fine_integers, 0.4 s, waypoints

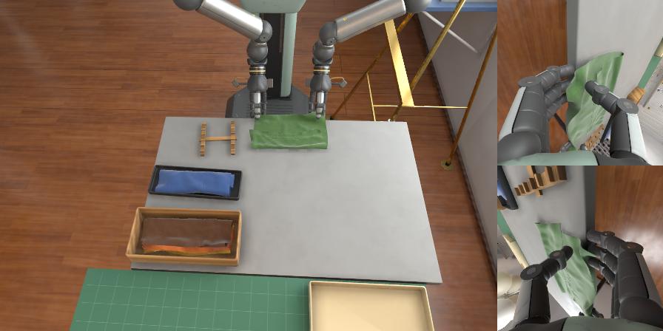R 532 -33 799, 66 4 -75, -75 -1 -67, 22, tips 0 -20 145, 23 19 146, 0 20 146, -23 19 146. L 524 194 800, 67 -1 -74, 74 -1 67, 16, tips 0 17 144, 23 -17 147, 0 -17 147, -23 -18 146. Base. Camera 1451 35 1870, -54 -7 -84, -7 100 -4
53219,-3289,79893,-18101,17644,-6505,2179,0,-1993,14477,2303,1859,14639,0,1956,14628,-2303,1890,14637,52384,19371,79993,17957,17768,6820,1567,0,1654,14361,2303,-1738,14657,0,-1683,14669,-2303,-1771,14646,0,0,0

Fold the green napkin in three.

53027,-3222,79811,-18100,17642,-6512,1113,0,-1380,14476,2303,1252,14640,0,1438,14629,-2303,1383,14639,52282,19356,79876,17959,17770,6815,1088,0,1480,14494,2303,-1193,14696,0,-1139,14710,-2303,-1230,14687,19,-12,0
